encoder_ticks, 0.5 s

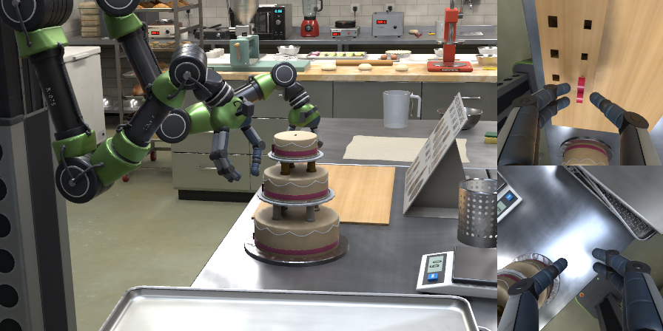R joints 6 8 133 23 -100 129, 520 -250 254, 26 -22 -94, -65 -76 0, 36, tips 0 -27 145, 12 26 147, -12 26 146. L joints 27 14 101 20 -84 158, 539 404 119, -7 -10 -99, 100 -1 -7, 28, tips 0 23 146, 12 -22 147, -12 -22 147. Torso joints 690. Base. Camera 849 -1681 656, -21 94 -26, 98 21 -2
2116,2134,3558,2311,905,3520,36,0,-27,145,12,26,147,-12,26,146,2358,2203,3201,2280,1089,3844,28,0,23,146,12,-22,147,-12,-22,147,690,0,0,2048

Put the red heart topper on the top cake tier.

2116,2134,3558,2311,905,3520,37,0,-27,145,12,26,147,-12,26,147,2357,2189,3171,2282,1132,3829,28,0,23,146,12,-23,147,-12,-22,147,690,0,0,2048
